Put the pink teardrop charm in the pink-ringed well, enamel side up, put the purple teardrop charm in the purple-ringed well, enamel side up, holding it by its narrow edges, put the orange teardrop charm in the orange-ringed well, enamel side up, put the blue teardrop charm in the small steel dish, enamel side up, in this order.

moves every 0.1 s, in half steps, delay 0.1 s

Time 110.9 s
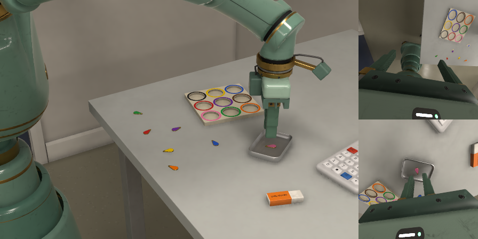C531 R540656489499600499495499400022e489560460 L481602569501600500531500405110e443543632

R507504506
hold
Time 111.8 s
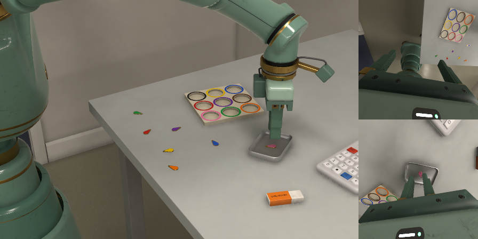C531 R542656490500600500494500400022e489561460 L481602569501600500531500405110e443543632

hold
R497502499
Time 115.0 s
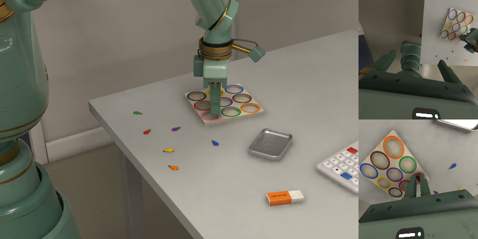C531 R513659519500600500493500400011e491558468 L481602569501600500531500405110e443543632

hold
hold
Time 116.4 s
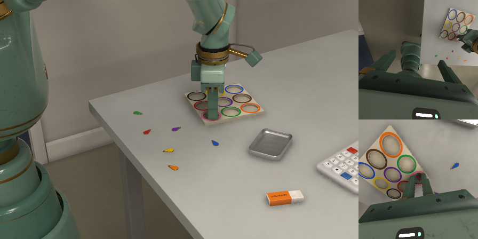C531 R513661518500600500493500400018e491559468 L481602569501600500531500405110e443543632

R495472498500496500504
R478468489500482500500
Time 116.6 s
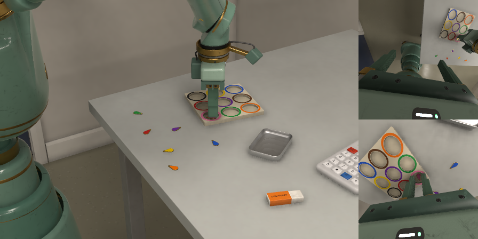C531 R513658518500600500494500400018e490557467 L481602569501600500531500405110e443543632

R462470481500464500500
R448480473500454500500
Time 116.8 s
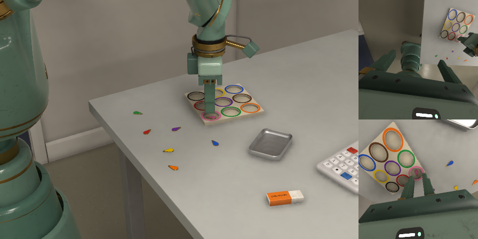C531 R509655516501600501507501400022e488554463 L481602569501600500531500405110e443543632

R439492471500450500500
R441506472500450500500e486510460
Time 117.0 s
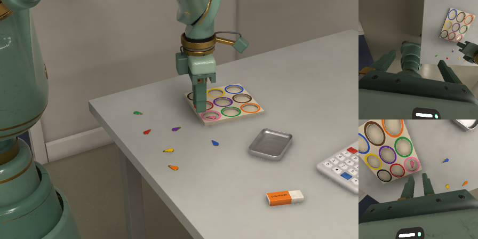C531 R502654513501600501526501403022e486553458 L481602569501600500531500405110e443543632

R449514475498452501500e490514465
R463518483498462501500
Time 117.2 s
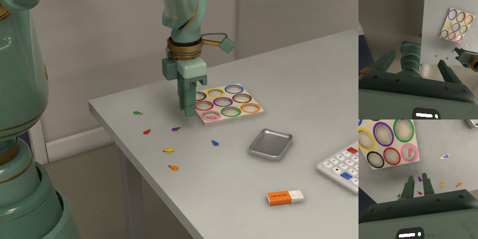C531 R496655510501600501544500410022e485555454 L481602569501600500531500405110e443543632

R478516489500474500500
R490510496500486500500
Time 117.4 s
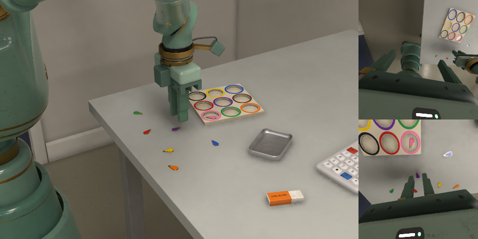C531 R493658509501600501554500416022e485557453 L481602569501600500531500405110e443543632

hold
hold
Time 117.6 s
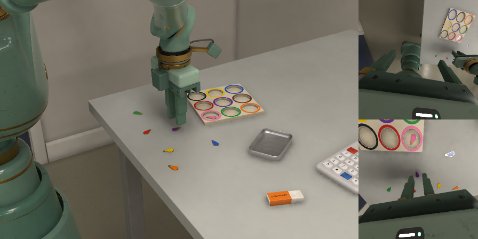C531 R493658509501600501555500416022e485557453 L481602569501600500531500405110e443543632

hold
hold
R496514501498500501500
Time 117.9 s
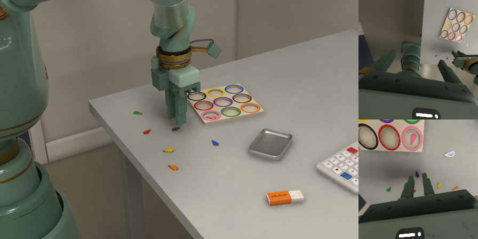C531 R493658509501600501555500416022e485557453 L481602569501600500531500405110e443543632

R493528503
R494526502
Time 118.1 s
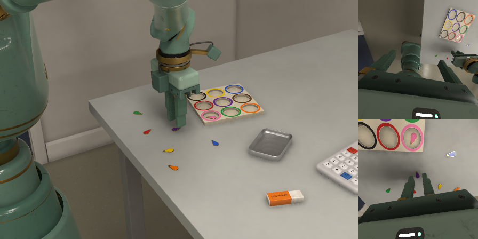C531 R493661509500600500555500416022e486559455 L481602569501600500531500405110e443543632

R497520499500498500497
R497514499
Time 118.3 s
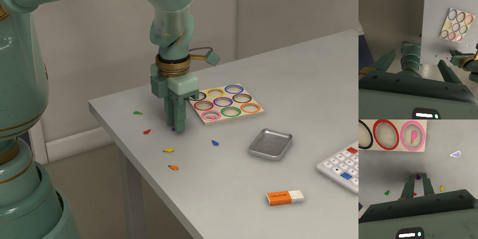C531 R493663509500600500555500417019e487560456 L481602569501600500531500405110e443543632

R500510500500500500497
R500510500
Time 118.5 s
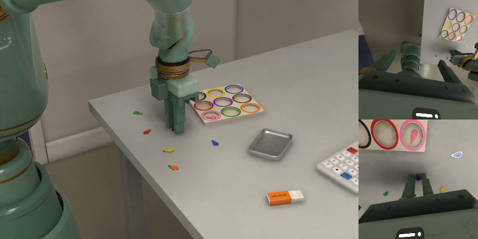C531 R492664509500600500556500417016e487560456 L480602569501600500531500405110e443543632

R501510497500500500497
hold
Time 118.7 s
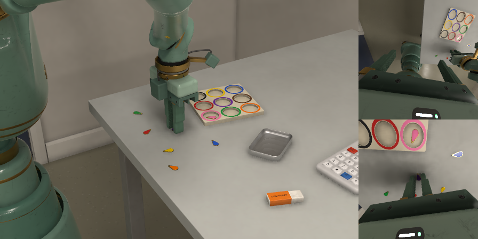C531 R492664509500600501556500417014e487560456 L480602569501600500531500405110e443543632

R503510497498502501497
hold
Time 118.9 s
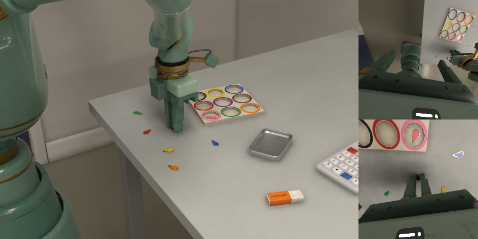C531 R492664509500600501555501417012e487560456 L480602569501600500531500405110e443543632

R503510497497500499497
hold
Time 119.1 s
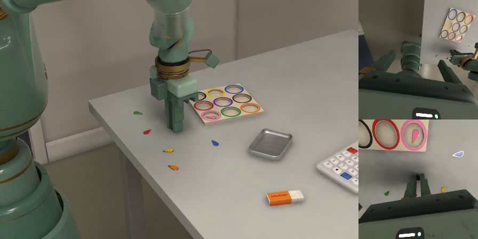C531 R492664510500600500555500417011e487560456 L480602569501600500531500405110e443543632

hold
R502488495
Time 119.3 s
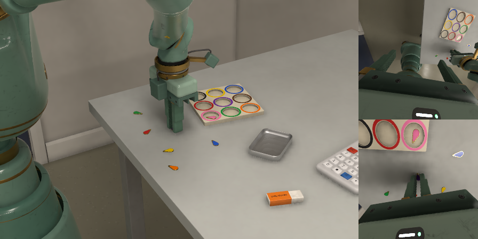C531 R492664510500600500556500417011e487560456 L480602569501600500531500405110e443543632

R504468499500500500500e489486489
R517456515503498497500
